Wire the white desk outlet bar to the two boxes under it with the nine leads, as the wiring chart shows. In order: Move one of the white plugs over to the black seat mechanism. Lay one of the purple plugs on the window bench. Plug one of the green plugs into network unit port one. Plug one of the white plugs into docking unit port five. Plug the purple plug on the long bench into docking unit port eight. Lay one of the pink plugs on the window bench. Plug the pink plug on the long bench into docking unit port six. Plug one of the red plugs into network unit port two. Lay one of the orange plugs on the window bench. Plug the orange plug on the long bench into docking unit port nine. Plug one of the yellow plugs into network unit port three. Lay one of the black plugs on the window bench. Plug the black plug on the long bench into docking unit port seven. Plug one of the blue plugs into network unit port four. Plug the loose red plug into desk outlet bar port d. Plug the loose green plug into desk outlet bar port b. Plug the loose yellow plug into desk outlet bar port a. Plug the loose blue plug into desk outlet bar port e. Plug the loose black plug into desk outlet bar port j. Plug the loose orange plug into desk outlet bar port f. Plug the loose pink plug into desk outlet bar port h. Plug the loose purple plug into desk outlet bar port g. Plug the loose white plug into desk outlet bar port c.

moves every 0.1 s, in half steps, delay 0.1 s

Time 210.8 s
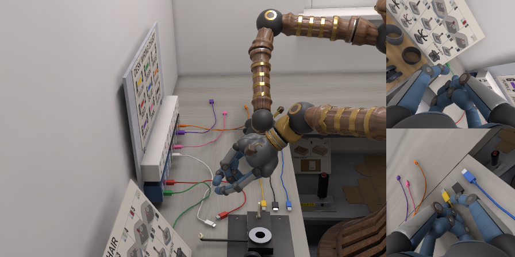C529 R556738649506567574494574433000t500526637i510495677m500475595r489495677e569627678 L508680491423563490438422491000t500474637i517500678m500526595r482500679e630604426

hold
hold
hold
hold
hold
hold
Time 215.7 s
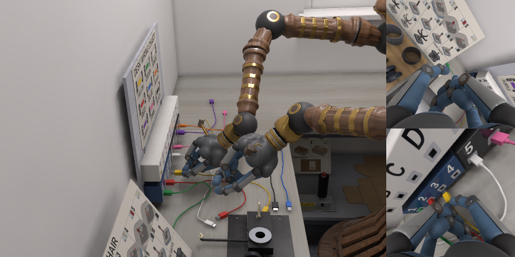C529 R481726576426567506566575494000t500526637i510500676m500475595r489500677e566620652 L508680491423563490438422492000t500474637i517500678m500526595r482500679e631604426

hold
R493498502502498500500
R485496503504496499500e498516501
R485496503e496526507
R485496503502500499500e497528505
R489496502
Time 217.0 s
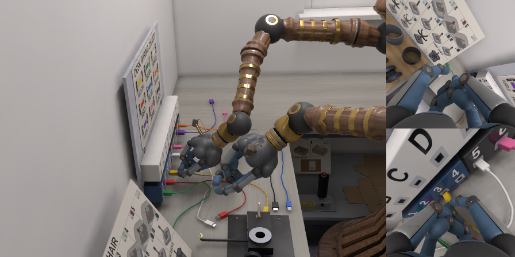C529 R477726576427567507567574497000t500526637i510502676m500475595r489501677e565624654 L508680491423563490438422492000t500474637i517500678m500526595r482500679e631604426

hold
R497496503
R493494502
R485492503
R478490505
R474488506
R472488506500500502500
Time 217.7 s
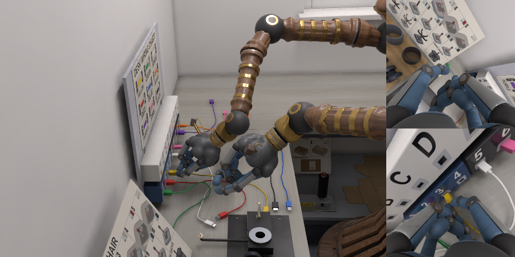C529 R475725576427568507568573498000t500526637i510506676m500475595r489505676e565625654 L509680491423563490438422491000t500474637i517500678m500526595r482500679e631604426

R474490506i480493486r518492488
R476492506i480492486r518491488
hold
hold
R488498505
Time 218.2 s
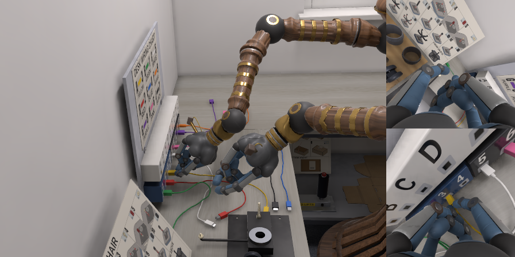C529 R473724577427569507569573498000t500526637i510511676m500474595r489510676e565625653 L509680491423563490438422492000t500474637i517500678m500526595r482500679e630604426

R499502506
R505506505
R509506504
R507504504e499502494
hold
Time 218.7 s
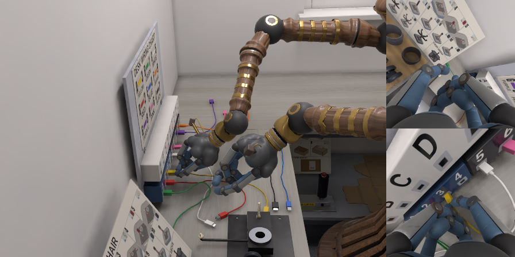C529 R475726577427568507568574497000t500526637i510503676m500475595r489502676e565625654 L508680491423563490438422491000t500474637i517500678m500526595r482500679e630604426

R500496502i479501486r518498488
Ri479502485
Ri501500498r496499499
Ri511499501r489499501
Ri511498501
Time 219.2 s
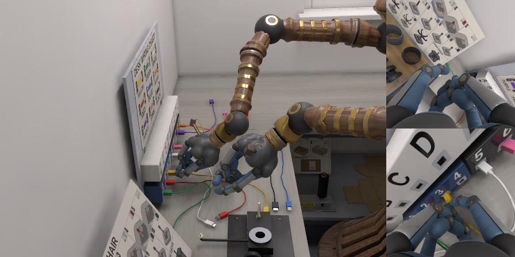C529 R475726577426567507567574498000t500526637i511502675m500475595r486502675e565625654 L508680491423563490438422492000t500474637i517500678m500526595r482500679e630604426

Ri511499501r489498500
Ri503499501r497499501
Ri499499502r502500502
Ri497499502r506500501
Rr505500501
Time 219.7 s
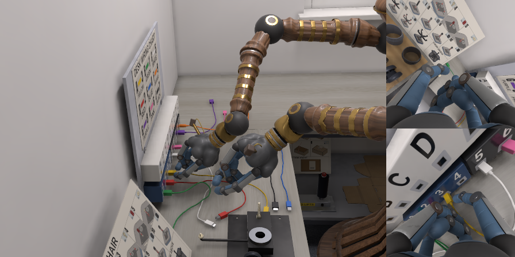C529 R475726577426567507567574497000t500526637i519500678m500474595r481500678e565625654 L508680491423563490438422492000t500474637i517500678m500526594r482500679e631604426

Ri498500501
Rm500501515r501500501
hold
hold
R514480501
R529460501
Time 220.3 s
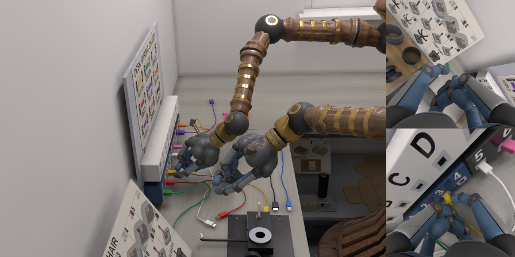C529 R475725577426567507567574497000t500526637i518500679m500474595r483500679e565624654 L508680491423563490438422492000t500474637i517500678m500526595r482500679e631604426

R549448504
R565448512e509452521
R572448536500502500500e515444539
R571454563500504500500e518452560
R557464588500506500500e518484587
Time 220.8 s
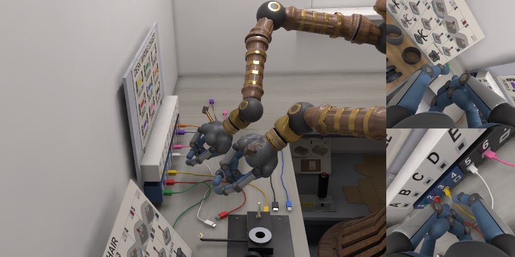C529 R490712582426567507567575497000t500527637i518500679m500474594r483500679e569610665 L508680491423563490438422491000t500474637i517500678m500526595r482500679e631604426

R539468602500506500500e523492600
R529474608500506500500e529480592
R528476606500506500500e533492594
R526476605500506502500e537506602
R525476607500506502500
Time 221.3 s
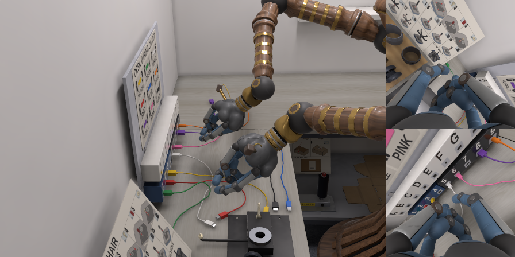C529 R500704609426566510566575493000t500526637i518500679m500474595r483500679e578607693 L508680491423563490438422491000t500474637i517500678m500526595r482500679e631604426

R528476606e550498592
R528476604500506500500e554512598
R526474605500506502500
R525474607500506502500 L503498503
R526476605500506502500e570508585 L510504511500494500500
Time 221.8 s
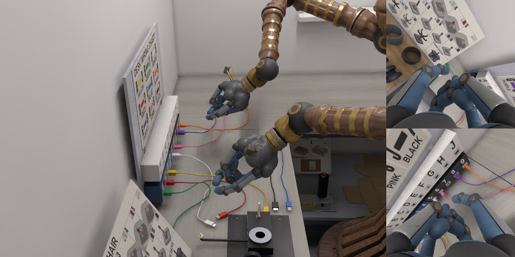C529 R507697637425565513564576490000t500527637i518500679m500474594r483500679e595604718 L508680491423563490438422492000t500474637i517500678m500526595r482500679e631604426

R528476604500506502500e576518586 L518514521500488500500
R526476605500506502500 L527526540500478498500
R526476605 L537534552500468498500
R526476605500504500500e590512569 L543540562499464498500
R528476606500506502500e593520566 L548544565499462498500
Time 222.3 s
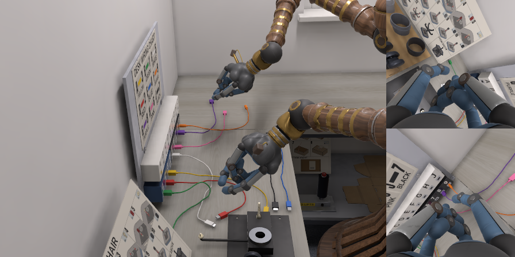C529 R514691666425564516563576487000t500526637i518500679m500474595r483500679e619605739 L515687500427564477440423479000t500474637i517500678m500526595r482500679e611611431

R528476606500506502500e592500551 L547546567499460498500
R526474603501506502500e589484538 L548546565499460498500
R526474603501506502500e592486535 L548546565500460498500
R526474603500504502500e599518541 L546548565501460496500e374538613
R527474599500504502500e594522535 L546546565499460496500e380496631
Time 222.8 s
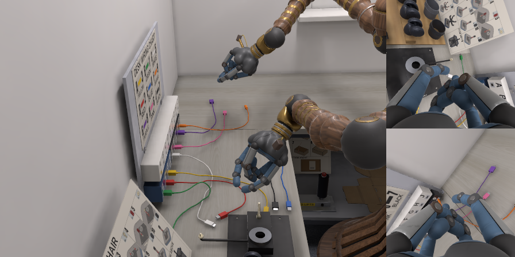C529 R521684695425563521561577484000t500526637i518500679m500474594r483500679e646605751 L528700517440565454450424458000t500474637i517500678m500526595r482500679e576626453

R525480592500506502500 L546544567499460498500e394484641
R518484568 L546544565500460498500e412482635
R513488540 L545546560501460496500e428482635
R506492516 L545546560503460497500e442480628
L545546560503460497500e455480627
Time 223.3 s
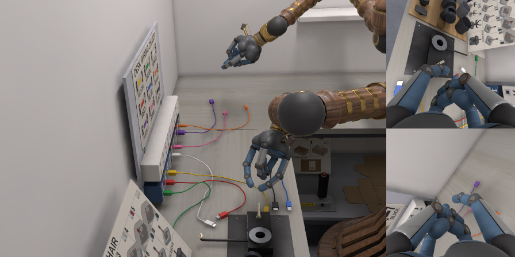C529 R526680714426563522560578482000t500526637i518500679m500474594r483500679e661604754 L541713533461566436467425443000t500474637i517500678m500526595r482500679e554621489

L545546560503460497500e465476627
L543544560503460497500e474482615
R502496499 L542540556504462499500e482498590
L538538548504466499500e488504573
L527528533504476499500e494508552
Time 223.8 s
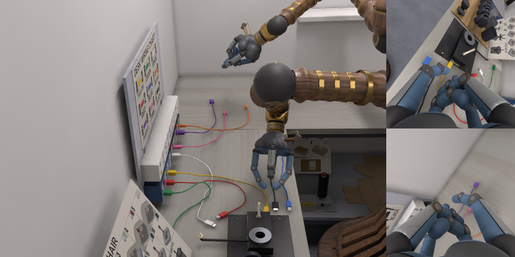C529 R526680714426563522560578482000t500526637i518500679m500474595r483500679e661604754 L554725549486567427488426434000t500474637i517500678m500526595r482500679e547618518

L516516518502486499500e495510519
L507506506502494499500e499508506
Le500504500
hold
hold
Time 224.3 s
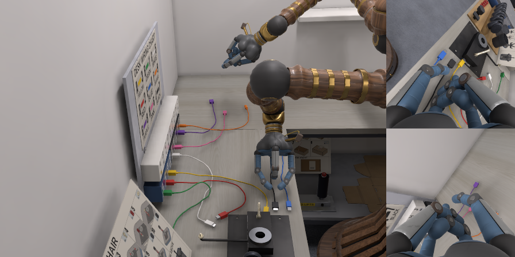C529 R526680714426563522560578482000t500527637i518500679m500474594r483500679e661604754 L557728553493568427494427432000t500474637i517500678m500526594r482500679e547619521

hold
hold
L502500499
hold
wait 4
R501498494 L501500496
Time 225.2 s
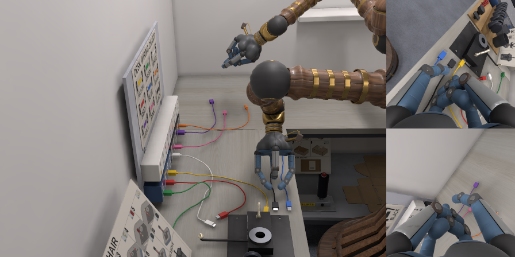C529 R526680714426563522560578482000t500527637i518500679m500474594r483500679e661604754 L557728553493568427494427432000t500474637i517500678m500526594r482500679e547619521

hold
R501496496 L501500496
hold
hold
L500508490
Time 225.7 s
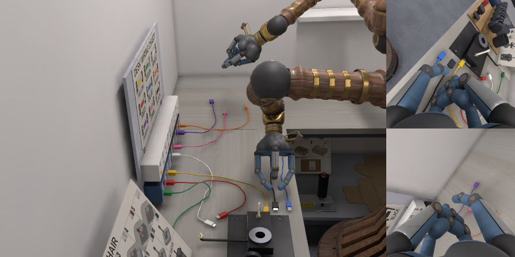C529 R526680713426563522560578482000t500526637i518500679m500474595r483500679e661604754 L557728553493568427494427432000t500474637i517500678m500526595r482500679e547619521

L500516482
L500524475
L498528473
L499526479
L501522486502502500500
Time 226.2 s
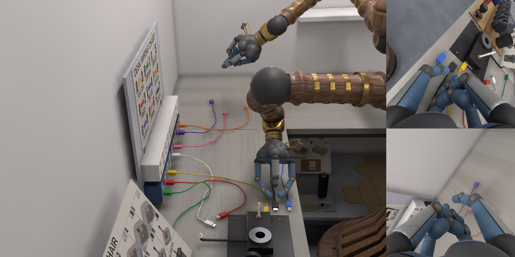C529 R526680713426563522560578482000t500527637i518500679m500474594r483500679e661604754 L556735547493568427494427432000t500474637i517500678m500526595r482500679e546623517

L502518490
L500516492
L499514494500500500500
L501518494i501496502r498496502e498512508
Li502492503r497492503
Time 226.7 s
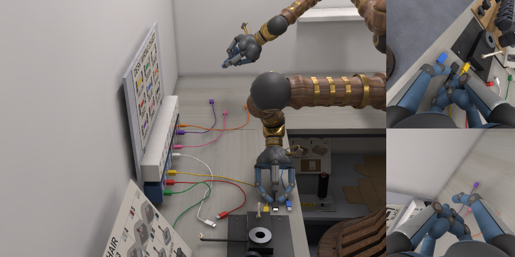C529 R526680714426563522560578482000t500526637i518500679m500474594r483500679e661604754 L556738546492568427494426433000t500474637i515505677m500526595r485505677e546626517

L501512494i505486504r494486504
Li507482505r492482505
R501498496 L501514494i510482505r489482505
Li491486497r509486497
Li478489486r522489486
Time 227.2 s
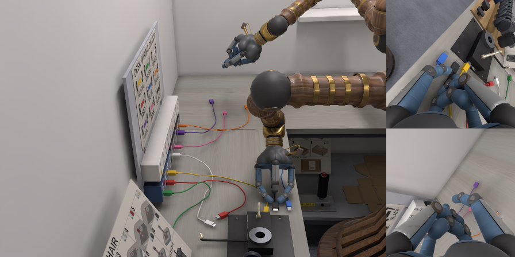C529 R526680713425563522560578482000t500526637i518500679m500474594r483500679e660604754 L556738546492567426494426433000t500474637i514504679m500525595r485504679e546625518

hold
hold
Li480489486
hold
hold
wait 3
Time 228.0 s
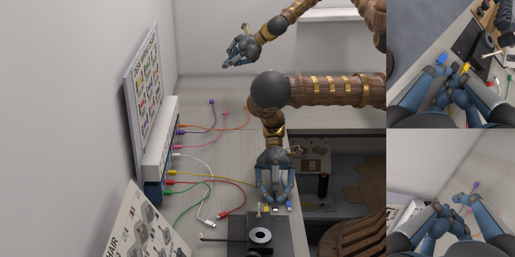C529 R526680713426563522560578482000t500527637i518500679m500474594r483500679e660604754 L556738546492567426494426433000t500474637i512504678m500526595r487504678e546625518

L502512492
L500506490
L500500484
L500494482
L499490487
L497484497502502500500
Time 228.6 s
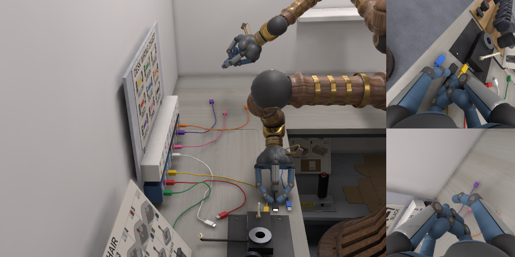C529 R526680714426563522560578482000t500526637i518500679m500474594r483500679e661604754 L556736544493568427493427432000t500474637i512495678m500525595r487495678e547623515

L489468518500510500500
L481452543500518500500i479500486r520501487e501466537
L470450565500528500500i479498486e501466556
L461458577500534500500i479497486e501472562
L454474577500538502500i479496485e501482564
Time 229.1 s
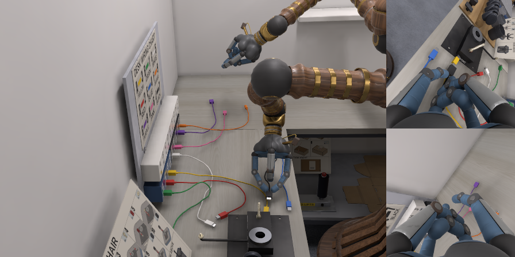C529 R526680714426563522560578482000t500526637i518500679m500474594r483500679e661604754 L549726555481568430482427434000t500474637i512491677m500525595r487492677e547615524

L454488571500538502500r520503487e500492558
L454494569500538502500e501498554
L454496569500538502500e503496548
L455494567500540502500e504494542
L455494567500540502500e504492534
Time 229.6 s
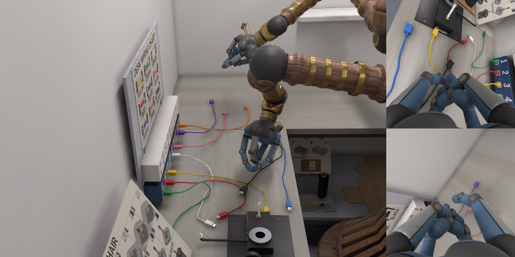C529 R526680713426563522560578482000t500527637i518500679m500474594r483500679e661604754 L534723578455567441459426447000t500474637i495483665m500526595r504499667e548612538

L464498553502532500500e504494526
L484500525
hold
L501500496
L502498499500500500500i501510502r495501505
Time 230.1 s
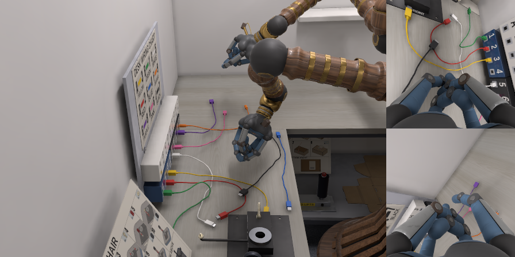C529 R526680713426563522560578482000t500526637i518500679m500474594r483500679e661604754 L529723586447567448452426453000t500474637i494483664m500526595r505499667e549611541

Li521515514r480501511
Li521515514r481500511
Li520512511r483497508
L501500496i509505504
hold
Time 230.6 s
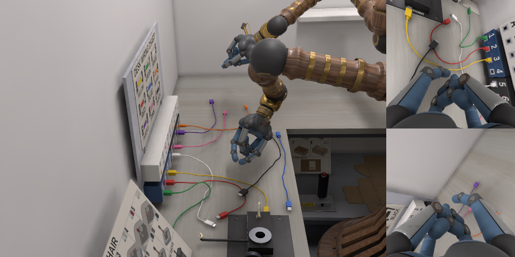C529 R526680714426563522560578482000t500527637i518500679m500474594r483500679e661604754 L529722586447567448452426453000t500474637i515499678m500525595r485500678e549611542

hold
hold
hold
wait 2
Le496518493
Le489538477
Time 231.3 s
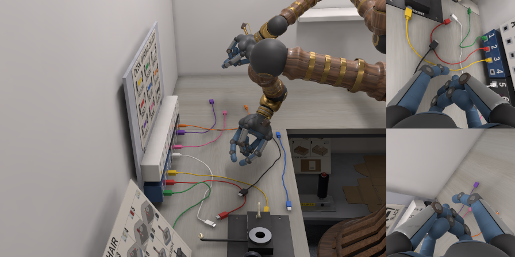C529 R526680713426563522560578482000t500526637i518500679m500474594r483500679e661604754 L529722586447567448452426453000t500474637i517500678m500526594r483500679e548612541

L500500498e487552470
Le489552470
Le490556473
Le492556473
Le494558476
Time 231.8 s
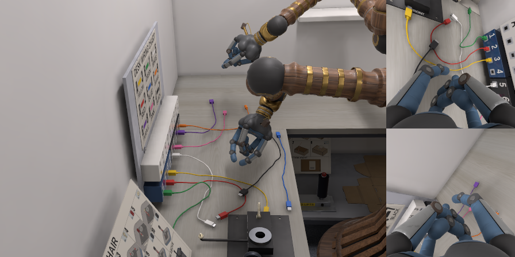C529 R526680713426563522560578482000t500526637i518500679m500474594r483500679e661604754 L529722586448568448451426453000t500474637i517500678m500526595r483500679e545626532

Le495560476
Le497560477
L499486487500502502500e499516477
L494460474500504502500e503440480
L489444454500508502500e511388474
